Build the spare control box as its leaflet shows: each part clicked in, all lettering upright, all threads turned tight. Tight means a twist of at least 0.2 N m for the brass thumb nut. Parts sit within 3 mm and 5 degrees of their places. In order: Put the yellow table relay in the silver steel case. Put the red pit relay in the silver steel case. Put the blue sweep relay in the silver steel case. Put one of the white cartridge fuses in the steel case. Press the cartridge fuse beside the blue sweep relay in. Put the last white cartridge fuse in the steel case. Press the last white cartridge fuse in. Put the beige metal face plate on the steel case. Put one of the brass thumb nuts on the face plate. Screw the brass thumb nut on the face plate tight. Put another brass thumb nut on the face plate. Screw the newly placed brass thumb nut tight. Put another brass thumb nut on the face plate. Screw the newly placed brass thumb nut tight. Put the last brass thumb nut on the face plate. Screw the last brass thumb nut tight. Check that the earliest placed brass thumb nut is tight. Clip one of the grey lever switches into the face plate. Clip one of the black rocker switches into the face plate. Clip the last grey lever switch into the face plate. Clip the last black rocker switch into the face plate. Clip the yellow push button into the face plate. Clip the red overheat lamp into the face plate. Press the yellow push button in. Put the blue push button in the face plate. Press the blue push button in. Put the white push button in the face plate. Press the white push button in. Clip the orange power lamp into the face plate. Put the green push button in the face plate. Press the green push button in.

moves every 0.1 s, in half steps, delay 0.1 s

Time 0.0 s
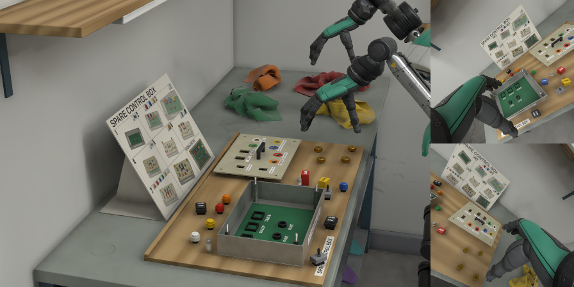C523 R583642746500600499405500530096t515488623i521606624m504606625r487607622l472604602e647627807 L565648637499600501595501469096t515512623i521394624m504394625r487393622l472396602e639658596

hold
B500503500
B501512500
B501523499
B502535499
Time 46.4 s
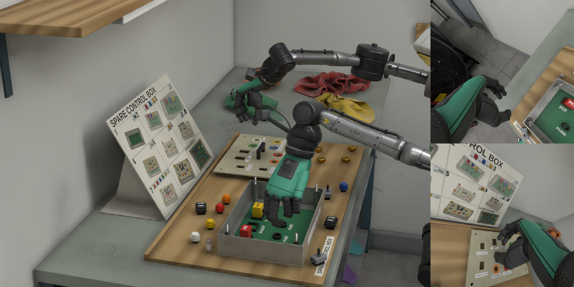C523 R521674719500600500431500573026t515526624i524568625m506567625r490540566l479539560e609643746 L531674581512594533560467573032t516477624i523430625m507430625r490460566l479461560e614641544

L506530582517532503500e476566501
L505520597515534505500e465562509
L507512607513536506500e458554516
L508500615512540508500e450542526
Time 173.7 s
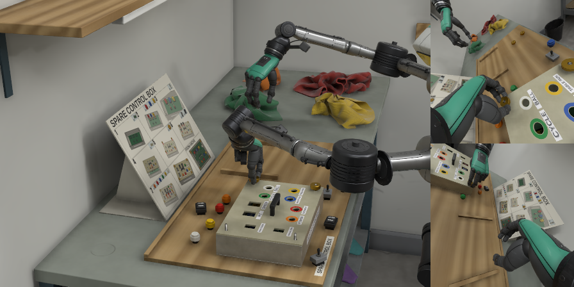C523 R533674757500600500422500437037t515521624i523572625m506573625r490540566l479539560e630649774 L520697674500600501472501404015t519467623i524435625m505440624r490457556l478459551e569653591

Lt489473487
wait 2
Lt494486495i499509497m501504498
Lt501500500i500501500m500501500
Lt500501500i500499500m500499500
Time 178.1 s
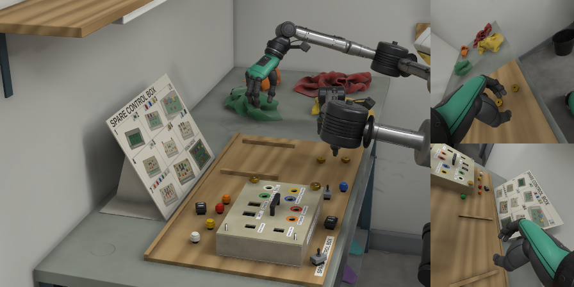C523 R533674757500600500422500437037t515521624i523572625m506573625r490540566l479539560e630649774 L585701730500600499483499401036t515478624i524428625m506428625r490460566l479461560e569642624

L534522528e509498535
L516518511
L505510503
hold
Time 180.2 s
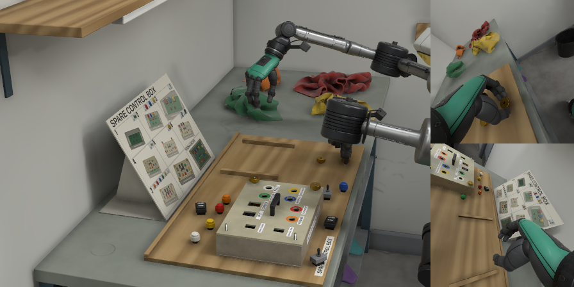C523 R533674757500600500422500437037t515521624i523572625m506573625r490540566l479539560e630649774 L593712738500600500485500401022t515472624i524435625m506435625r490460566l479461560e571645634

Lt500501500i500505500m500499500
Lt500498499i500500499m500502499
Lt500493498i499502499m500504499r500500498l500500499
Lt501492498i499501499r500500497l501500497
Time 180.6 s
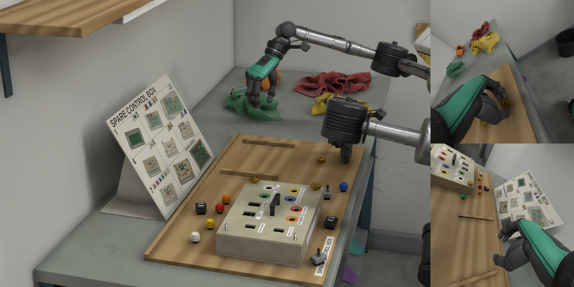C523 R533674757500600500422500437037t515521624i523572625m506573625r490540566l479539560e630649774 L593712738500600500485500401021t515472624i524437625m506436625r490460566l479461560e571645634

Lt500494499
L500490500500498500500t500493499i500503500r500500497l501500497
L500478498t500492498i500504499m500504498r500500497
L495460483500492500500r500500497l500500498e500470480
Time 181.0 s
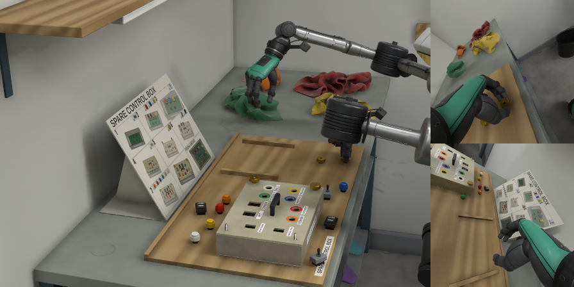C523 R533674757500600500422500437037t515521624i523572625m506573625r490540566l479539560e630649774 L593711738500600500486500401019t515470624i524436626m506437625r490460562l479461556e571644634

L485444456500478500500t501491498i499505499m500505498r500500497l500500498e501444455
L474438430500464500500l500500498
L467448407498454500500t501490497m500506498r500499497l500499498
L463462393498448500500t501488497i499506498l500499498
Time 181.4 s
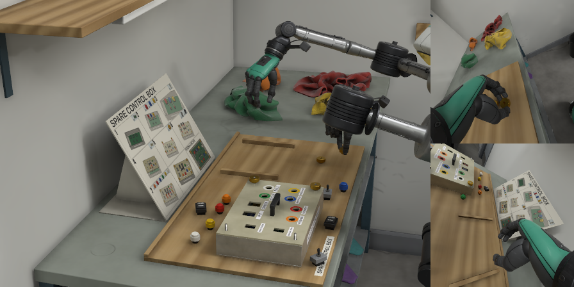C523 R533674757500600500422500437037t515521624i523572625m506573625r490540566l479539560e630649774 L588699727500600501506501400019t515470624i524437626m507437625r491460559l479461554e571634624

L460470390498446500500e519454398
L460476390498444500500r499499499l500499499e523466402
L460478390498442500500m499506498l500499499e526480405
L461482387498442498500e530488406
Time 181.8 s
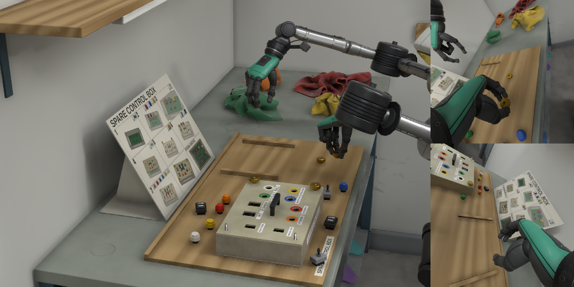C523 R533674757500600500422500437037t515521624i523572625m506573625r490540566l479539560e630649774 L579693703500600501545501411018t515470624i524437625m507437625r490459557l478459552e574625602

L459482388498444498500r500499499l500499499e535492409
L459484388496444501500e536502413
L459486386496442501500e539510419
L459490386496442501500e540518425
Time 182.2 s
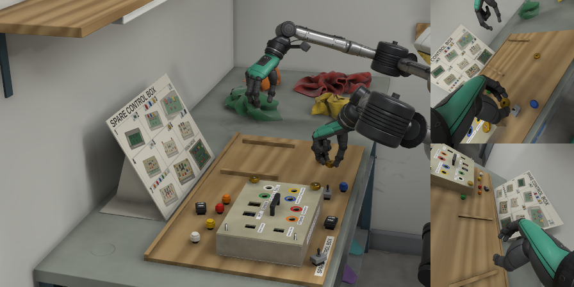C523 R533674757500600500422500437037t515521624i523572625m506573625r490540566l479539560e630649774 L571689679500600501578501437018t515470624i524437625m506437625r490458556l478458551e581624581

L457490388498442500500e543522426
L459490386498442498500
L459492386496442499500e537548438
L459494386496442499500
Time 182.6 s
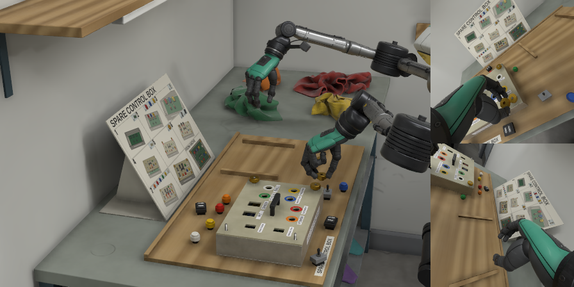C523 R533674757500600500422500437037t515521624i523572625m506573625r490540566l479539560e630649774 L561687654500600502597500476018t515470624i524437625m506437625r490458556l478458551e590629564

L457494386496442501500
L457494386496442501500
L459496384496442499500
L457500384498442498500
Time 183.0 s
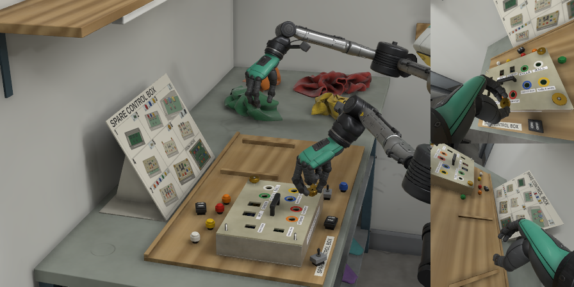C523 R533673757500600500422500437037t515521624i523572625m506573625r490540566l479539560e630649774 L552686630500600501598500519018t515470624i524437625m506437625r490458556l478458551e599641552

L457502386498442500500
L461506396496446501500
L468508409496454499500
L476512431498466498500
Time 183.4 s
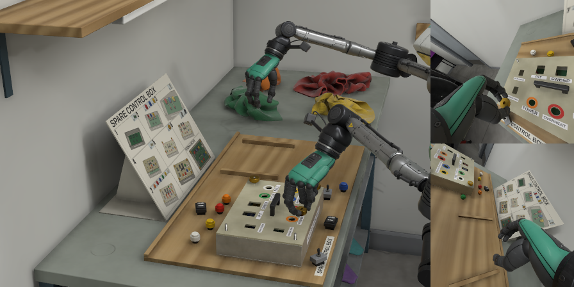C523 R533674757500600500422500437037t515521624i523572625m506573625r490540566l479539560e630649774 L543687607500600501583500556018t515470624i524437625m506437625r490458556l478458551e605649547

L486516460498480500500
L495514483498490500500t500491498i499505499r500499500
L499506494t500492498i499504499m500504499
hold
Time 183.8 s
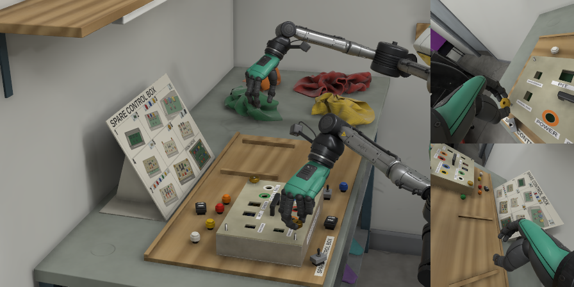C523 R533674757500600500422500437037t515521624i523572625m506573625r490540566l479539560e630649774 L541690600500600501574499567018t515470624i524437625m506438625r490457556l478458551e607652546

hold
L500504498500500502500
L497508496501500504500
L497508496
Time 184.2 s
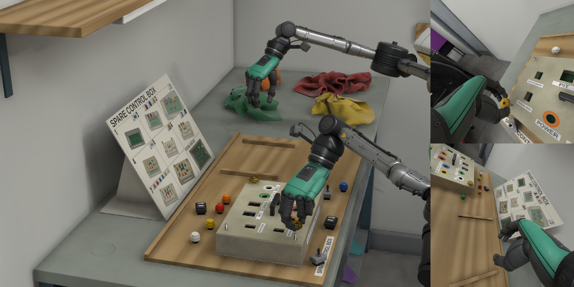C523 R533674757500600500422500437037t515521624i523572625m506573625r490540566l479539560e630649774 L540690599499600501574500567019t515470624i524437625m506437625r490457556l478458551e607652546

L500508498
L500508500
L500508500
L502508500
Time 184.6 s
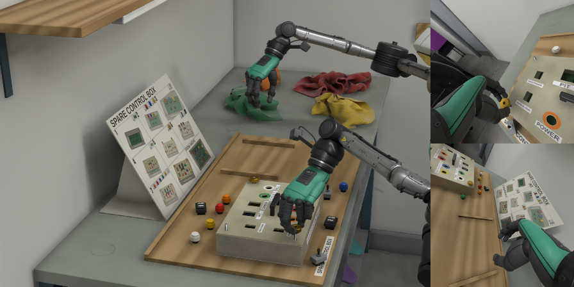C523 R533674757500600500422500437037t515521624i523572625m506573625r490540566l479539560e630649774 L540692599498600501574501567019t515470624i524437625m506437625r490457556l478458551e608653545

L502510500
L500510500
L500508500
L500508500
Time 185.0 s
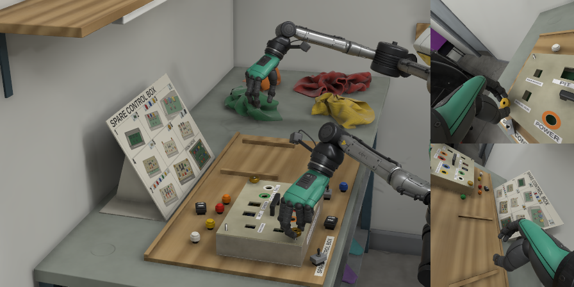C523 R533674757500600500422500437037t515521624i523572625m506573625r490540566l479539560e630649774 L540694599498600501574501567019t515470624i524437625m506437626r490457556l478458551e608654545

L502508500
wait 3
Lt500496499i500502499m500502499
Lt499500500i500501500m500501500
Lt500501500i500499500m500499500
Lt500502500i500498500m500498500
Lt500502500i500498500m500497500
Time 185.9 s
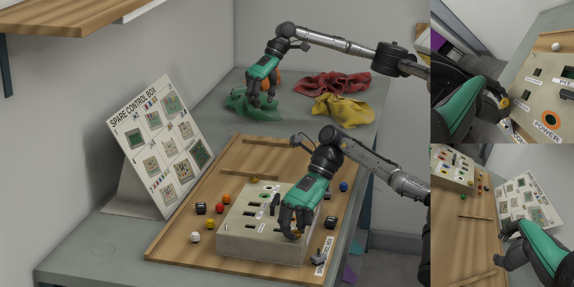C523 R533674757500600500422500437037t515521624i523572625m506573625r490540566l479539560e630649774 L540696599498600501574501567021t515472625i524436626m506437626r490457556l478458551e608654545

L500500500t500503500i500497500m500497500
Lt500505500i500494500m500493500r500502503l500502503
Lr500503504l500501503
Lr500502506l501502506
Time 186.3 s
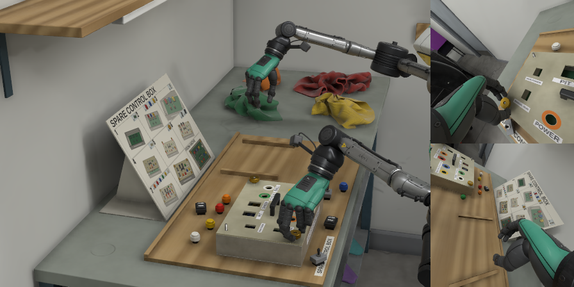C523 R533674757500600500422500437037t515521624i523572625m506573625r490540566l479539560e630649774 L540696599498600501574501567028t515475625i524432626m506433626r490458557l478458551e608654545

Ll500500503
Ll500500503
Lr500500502l500500502
L498502492r500500502
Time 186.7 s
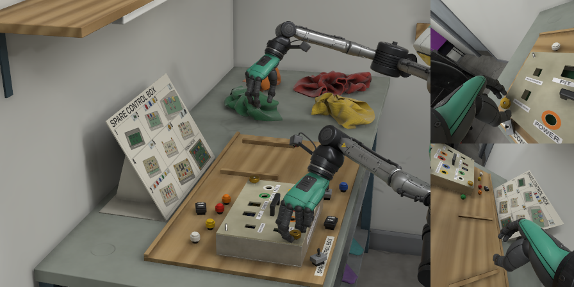C523 R533674757500600500422500437037t515521624i523572625m506573625r490540566l479539560e630649774 L540696599498600501574501567034t515478625i524428626m506429626r490460563l478460556e608654545

L495504474500500498500r500500502
L491504465499500496500r500500502l501500501
L488502468
L481502475t499495499l500501501
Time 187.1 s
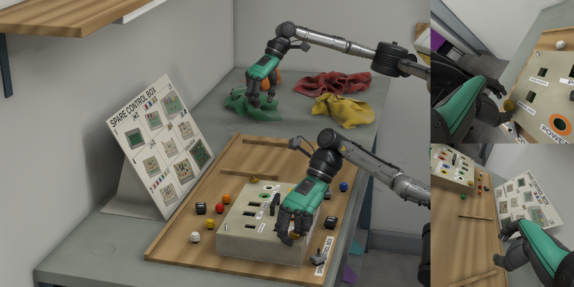C523 R533674757500600500422500437037t515521624i523572625m506573625r490540566l479539560e630649774 L539697595500600501574500567038t516482625i524428626m506429626r490460565l478460558e610656544

L473502485t500493499l500501501
L469500498t502491499
L470500514t506491500
L479500527t509493500
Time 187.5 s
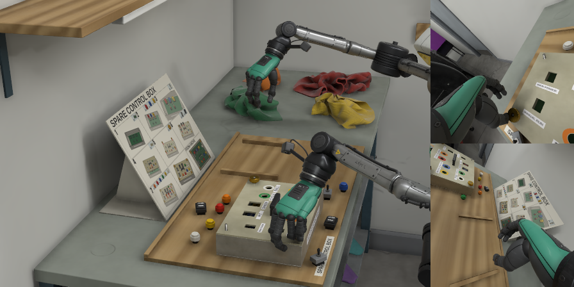C523 R533673756500600500422500437037t515521624i523572625m506573625r490540566l479539560e630649774 L535697591501600500574499567037t508481624i524428626m506429626r490460566l479461560e610655544

L492500534t512498501
L509500533t510505501
L522500526t507509502
L529500513t502511502
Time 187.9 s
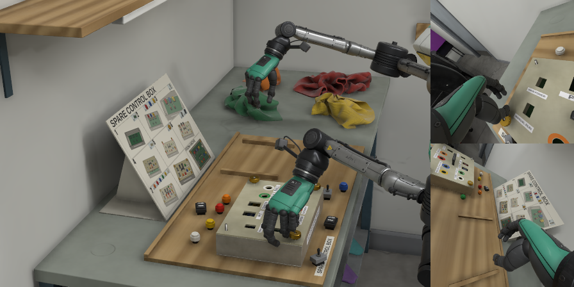C523 R533674757500600500422500437037t515521624i523572625m506573625r490540566l479539560e630649774 L532697597500600500574500567024t518467623i524428626m506429626r490460566l479461560e605652547

L530500498t498511502
L526500487t496508501
L518500478t494505500
L505500473t492502500
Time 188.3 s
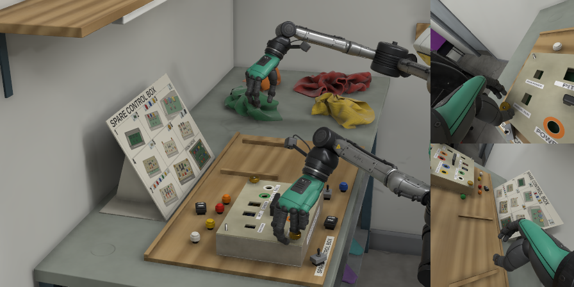C523 R533674757500600500422500437037t515521624i523572625m506573625r490540566l479539560e630649774 L538697597500600500574500567037t522480625i524428626m506429626r490460566l479461560e608654545

L493498473t494499499
L482500479t495495499
R500500500 L473500489t498494499
L471500500t501492499
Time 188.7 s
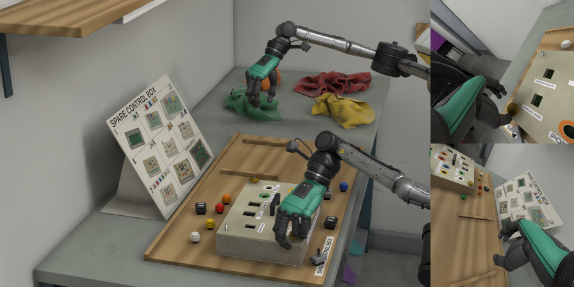C523 R533673757500600500422500437037t515521624i523572625m506573625r490540566l479539560e630649774 L537697592500600500574500567042t512485625i524428626m506429626r490460566l479461560e611656544

L472500514t505491500
L480500524t509491500
L490500533t514493501e472478514
L505500536t515500502e480482510
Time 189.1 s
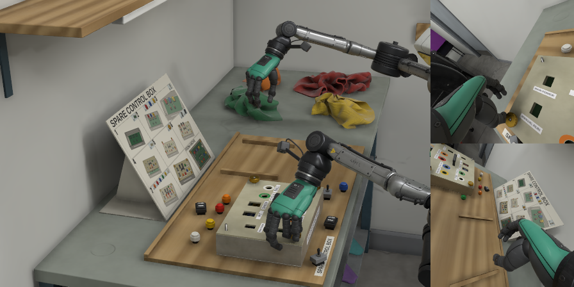C523 R533673756500600500422500437037t515521624i523572625m506573625r490540566l479539560e630649774 L533697593500600500575500567030t504474622i524428626m506429626r490460566l479461560e608654545

L520500531t513507503e491492506
L529502515t507511502e502504498
L531502500t501512502
L526500487t497510501
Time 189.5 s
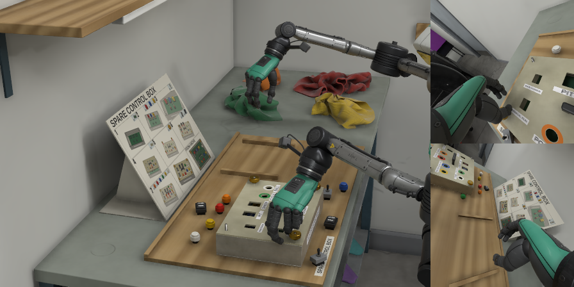C523 R533674757500600500422500437037t515521624i523572625m506573625r490540566l479539560e630649774 L535697599500600500574500567028t523471624i524428626m506429626r490460566l479461560e605652547

L518498478t495507501
L507500474t494504500
L495500473t492499500
L483500477t492495499
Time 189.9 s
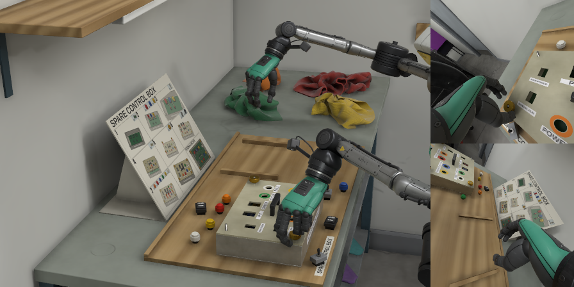C523 R533674757500600500422500437037t515521624i523572625m506573625r490540566l479539560e630649774 L539697595500600500574500567042t522485625i524428626m506429626r490460566l479461560e611655544

L473500485t493491499
L469500498t497489499
L470500512t502488499
L478498525t507488500
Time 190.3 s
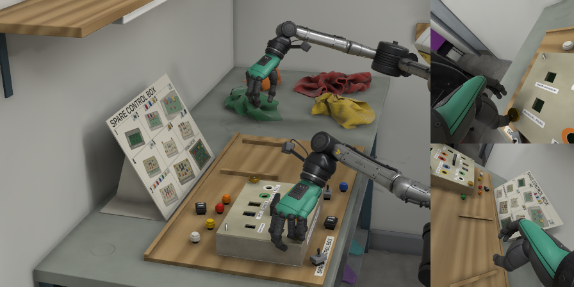C523 R534673757500600500422500437037t515521624i523572625m506573625r490540566l479539560e630649774 L535697591501600500574499567042t507485624i524428626m506429626r490460566l479461560e610655544

L490498533t513491500
L503500534t515498501
L518500529t514507502
L528502517t509512503
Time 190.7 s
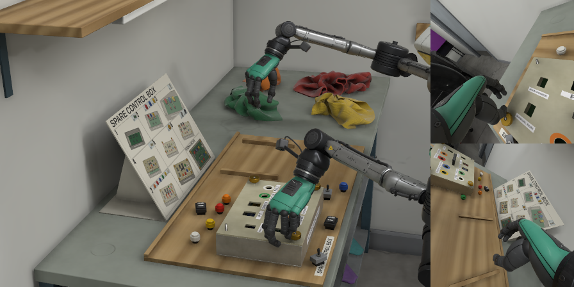C523 R533674756500600500422500437037t515521624i523572625m506573625r490540566l479539560e630649774 L532696596500600500575500567021t513464621i524428626m506429626r490460566l479461560e605652546

L531500502t503515503
L528500486t498514503
L520500478t495510502
L505500473t494505501
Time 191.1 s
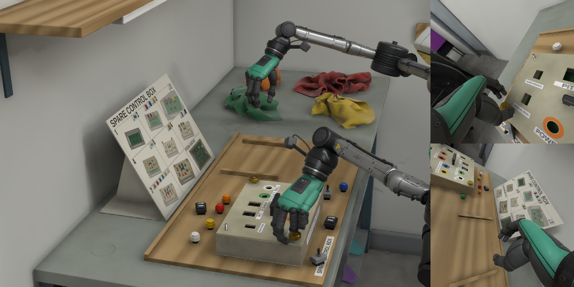C523 R533674757500600500422500437037t515521624i523572625m506573625r490540566l479539560e630649774 L538697597500600500574500567035t524479625i524428626m506429626r490460566l479461560e608654545

L493500473t492500500
L490500480t493496499
L492500489t494492499
L495498495t497490499
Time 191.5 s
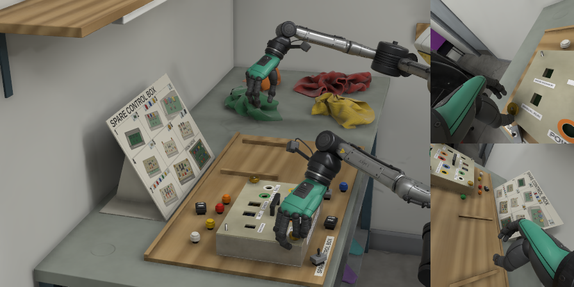C523 R533674757500600500422500437037t515521624i523572625m506573625r490540566l479539560e630649774 L538697592500600500574500567044t516487625i524428626m506429626r490460566l479461560e612656543

L498498498t500490499
Lt501493499
Lt502495499
L500500502
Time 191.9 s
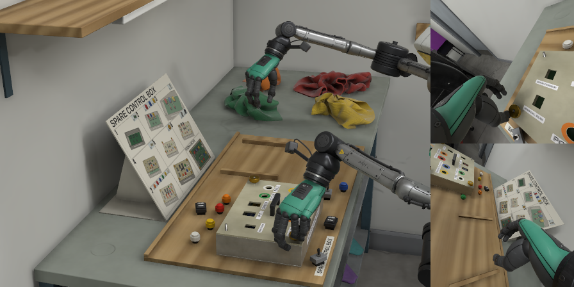C523 R533674757500600500422500437037t515521624i523572625m506573625r490540566l479539560e630649774 L537697591500600500574500567034t512477624i524428626m506429626r490460566l479461560e612656543

Lt503498500
L498500502
Lt504499500
hold
Lt505500500
Lt506500500
L486500501
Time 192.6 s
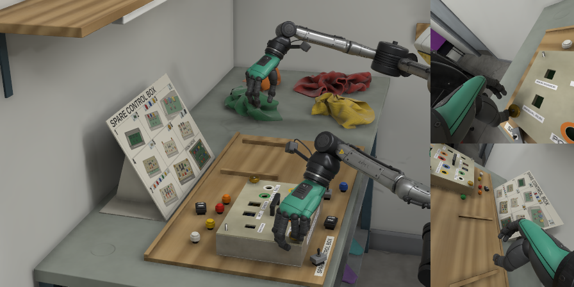C523 R533673757500600500422500437037t515521624i523572625m506573625r490540566l479539560e630649774 L537697592500600500574500567033t512476624i524428626m506429626r490460566l479461560e612656543

L474500501t506501501
L471500510t508500501
L473500520t510500501
L473500516t512502501
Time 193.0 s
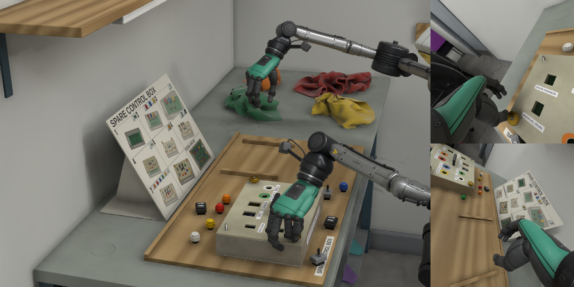C523 R533673756500600500422500437037t515521624i523572625m506573625r490540566l479539560e630649774 L533697592500600500575500567030t510473623i524428626m506429626r490460566l479461560e609654544

L476502511t510506501
L490500522t502505501
L505498538t496502500
L526498540t494501500
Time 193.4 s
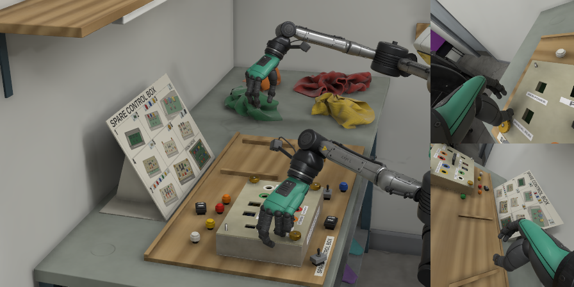C523 R533674757500600500422500437037t515521624i523572625m506573625r490540566l479539560e630649774 L529697597500600500575500567035t521478625i524428626m506428626r490460566l479461560e604652547

L540500529
L548500507t498500500
L547498489
L528498488
